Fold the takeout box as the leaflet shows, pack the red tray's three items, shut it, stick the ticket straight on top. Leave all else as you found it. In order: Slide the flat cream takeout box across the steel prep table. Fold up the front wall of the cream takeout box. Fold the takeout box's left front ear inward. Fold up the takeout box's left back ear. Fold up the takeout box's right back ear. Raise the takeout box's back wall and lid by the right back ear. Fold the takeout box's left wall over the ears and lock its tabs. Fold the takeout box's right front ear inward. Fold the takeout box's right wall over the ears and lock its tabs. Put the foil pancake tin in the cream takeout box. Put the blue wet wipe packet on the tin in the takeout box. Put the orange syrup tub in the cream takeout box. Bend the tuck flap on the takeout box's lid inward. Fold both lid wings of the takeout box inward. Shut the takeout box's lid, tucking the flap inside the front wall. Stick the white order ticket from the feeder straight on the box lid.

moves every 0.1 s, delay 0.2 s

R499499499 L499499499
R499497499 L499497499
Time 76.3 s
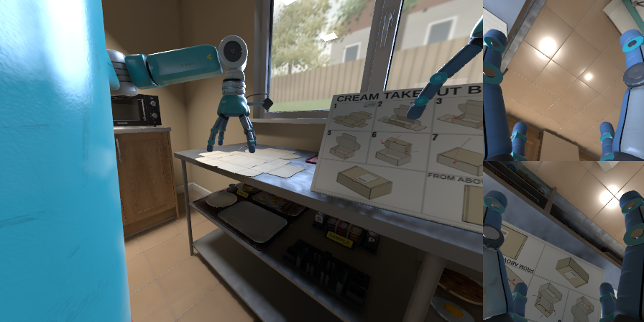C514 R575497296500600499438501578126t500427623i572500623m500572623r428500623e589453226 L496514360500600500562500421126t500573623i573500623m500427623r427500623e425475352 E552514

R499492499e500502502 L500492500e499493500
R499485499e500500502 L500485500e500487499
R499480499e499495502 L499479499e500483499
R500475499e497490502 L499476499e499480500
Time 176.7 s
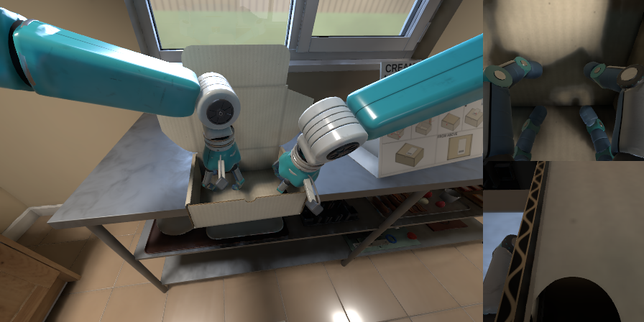C539 R531576324496591541422471556012t500487619i512500618m500513619r487500620e596492300 L491571325500599517439513422057t500535623i536500623m500465623r465500623e431495285 E493539

R500500501501499500500t500520486i473500478m500471476r531500474e499498501 L495455489i499500500r499500500e484472505
R495500506501497500500t500515490i479500485m500476483r526500481e494497503 L487458483499502500500e476474502
R490500513500496500500t500518488i475500481m500473479r529500477 L479460477498505500500i500500501
R486500517500495501500t500520485i472500477m500470475r532500473 L470462472497506501500t500496500i493500499m500507499r507500499
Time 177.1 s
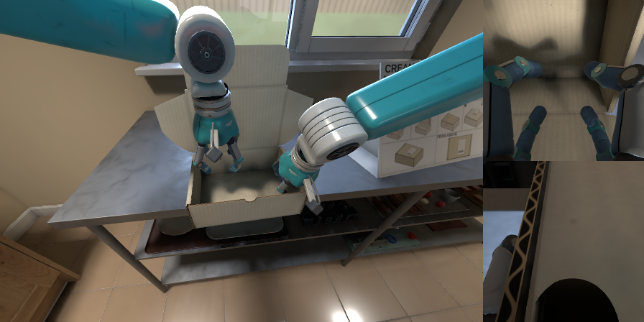C539 R531576325496591542421471555012t500487619i512500618m500513619r487500620e596492300 L489552321500598517438514423059t500536623i536500623m500464623r464500623e424484288 E493539

R484500519501494501500t500522484i471500475m500469473r533500471 L466462469496507501500t500498500i498500500m500502500r502500500
R484500519501494500500 L464462467496508501500t500494499i490500498m500509498r509500498
R484500519500494500500 L464462467496508501500t500501501i500500501m500499501r499500501
R483500519500494500500 L466465470497507501500t500501501i502500501
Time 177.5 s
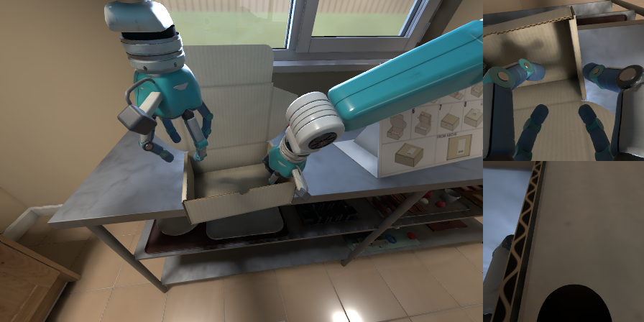C539 R525576332492591541417471548012t500487619i511500618m500512619r487500620e591491302 L476535308501599514431510429053t500534623i533500623m500467622r467500622e408473286 E493539

R484500519501494501500 L470468473497506501500t500501501i504500501m500497501r497500501
R484500519501494501500 L477476479497505501500i502500500
R484500519500494500500 L485483486498504501500
R485500518500495500500 L492491493
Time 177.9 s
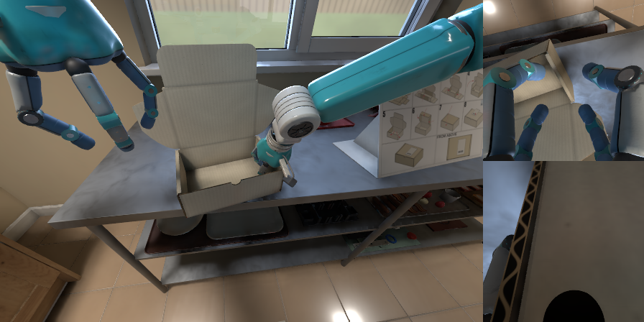C539 R518576340488591540413471540012t500487619i511500618m500512619r487500620e585490304 L462521296501600510423507436053t500533623i533500623m500467623r467500623e392463278 E493539

R487499515501495500500t500521484i472500476r533500472e485498502
R492499509t500514491i480500486m500478484r524500483
Rt500497500i500500499m500498498r503500497
Rt500485504i516500505m500515504r486500503 L501499499
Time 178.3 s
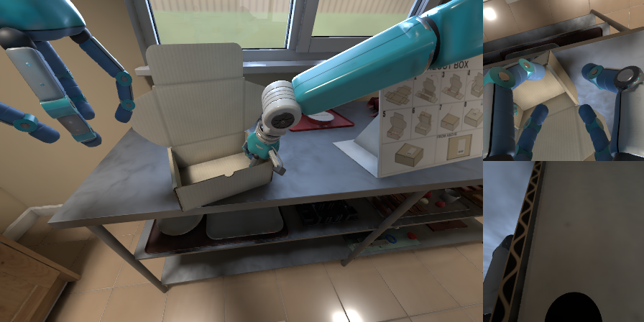C539 R512576348486591539410471533012t500487619i511500618m500512619r487500620e578490305 L459518293500600509422506438053t500533623i533500623m500467623r467500623e387460275 E493539

Rt500483504i520500505m500519504r482500504
Rt500484503i519500504m500520504r481500503
Rt500494501i509500502m500510502r491500502
Rt500499500i507500501m500502500r498500500
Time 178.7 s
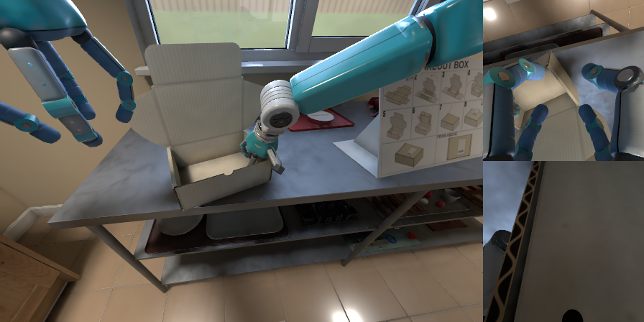C539 R511576348486591540410471533039t500472623i524500622m500525622r475500623e577490305 L459518293500600509422506438053t500533623i533500623m500467623r467500623e388460275 E493539

R501499499t500499500i507500502m500499500r501500500
R501489499i508500502m500499500
R500475499i510500502m500501500r499500500
R499462500i503500500
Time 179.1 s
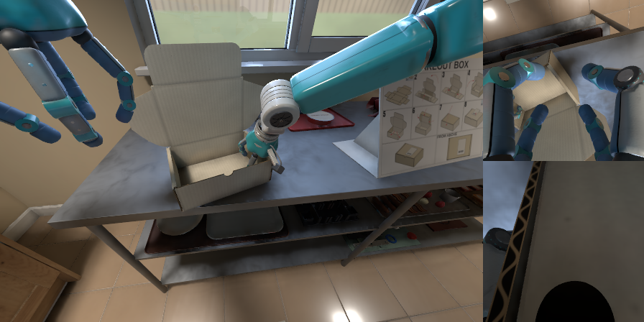C539 R511576348486591540410471533048t500469623i528500623m500531623r470500623e577489305 L459518293500600509422506438053t500533623i533500623m500467623r467500623e388460275 E493539

R501456499t500499500m500502500r497500500
R503461496499502501500r498500500e511475503
R507471492498506501500t500496500i501500500m500504500r496500500e509478502
R514482485496512501500t500497500e515486499
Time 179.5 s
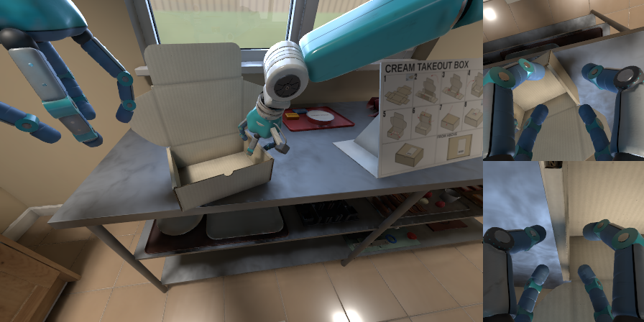C539 R512560348485591540411471534051t500468623i534500623m500532623r468500623e581481307 L459518293500600508422506438053t500533623i533500623m500467623r467500623e388460275 E493539

R522489478494518502500t500496500i503500500m500504500r497500500
R527492474493522503500t500497500i504500500m500504500r496500500
R528493472492524503500t500497500i504500500
R528493471492524503500t500496500i505500500m500504500r495500500
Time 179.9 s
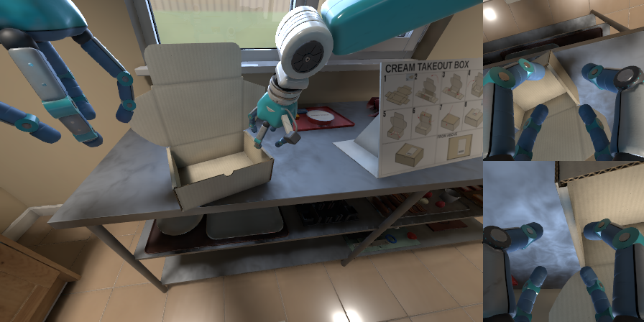C539 R519553340491593536421472554058t500464623i535500623m500536623r464500623e587474306 L459518293500600508422506438053t500533623i533500623m500467623r467500623e388460275 E493539

R529493471492524503500
R529493472492524503500t500495500i505500500m500505500r495500500
R529493472492524502500e522494491
R528493472493524502500t500495500i505500500m500506500r495500500
